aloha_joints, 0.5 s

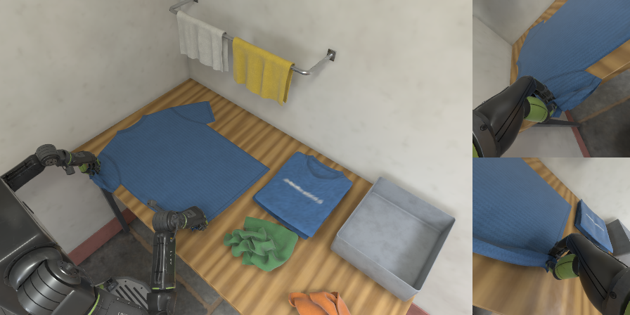R joints 19 31 -32 116 15 -83 40, 465 -174 836, 1 1 -100, 100 0 1, 0, tips 17 46 121, 21 60 125, 4 59 124, -12 54 122, -28 57 109. L joints -19 36 11 132 29 -75 17, 351 323 834, -1 0 -100, -100 -1 1, 0, tips 16 -46 121, 19 -60 125, 5 -57 124, -12 -53 122, -27 -56 109. Torso joints 433. Base. Camera 138 -687 1924, 48 43 -76, 67 -74 0
[-0.331, 0.623, 0.186, 2.297, 0.514, -1.312, 0.296, 0.00, 0.016, -0.046, 0.121, 0.019, -0.060, 0.125, 0.005, -0.057, 0.124, -0.012, -0.053, 0.122, -0.027, -0.056, 0.109, 0.336, 0.545, -0.565, 2.029, 0.257, -1.444, 0.702, 0.00, 0.017, 0.046, 0.121, 0.021, 0.060, 0.125, 0.004, 0.059, 0.124, -0.012, 0.054, 0.122, -0.028, 0.057, 0.109, 0.433, 0.000, 0.000, 0.000]

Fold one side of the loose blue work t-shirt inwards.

[-0.526, 0.596, 0.290, 2.410, 0.521, -1.265, 0.282, 0.00, 0.019, -0.071, 0.107, 0.020, -0.039, 0.117, 0.005, -0.049, 0.120, -0.012, -0.053, 0.122, -0.027, -0.056, 0.109, 0.226, 0.593, -0.556, 2.182, 0.221, -1.485, 0.751, 0.00, 0.019, 0.074, 0.105, 0.020, 0.040, 0.117, 0.005, 0.050, 0.121, -0.013, 0.054, 0.122, -0.028, 0.056, 0.109, 0.433, 0.000, 0.000, 0.000]
